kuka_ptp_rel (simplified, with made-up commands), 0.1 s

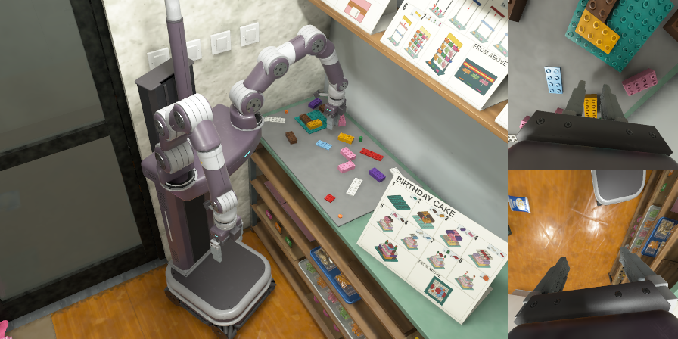R joints 14 12 26 124 0 18 -14, 326 -253 965, 0 0 -100, 0 100 0, 94. L joints 66 44 17 93 -1 26 -68, 231 570 885, -1 0 -100, 6 100 0, 31. Torso joints 755. Base. Camera 976 -924 2231, -44 56 -70, 79 61 -2

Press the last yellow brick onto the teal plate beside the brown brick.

L: PTP_REL {A1 -2.08, A2 1.37, A3 -0.64, A4 -1.99, A5 -0.02, A6 1.21, A7 4.81}
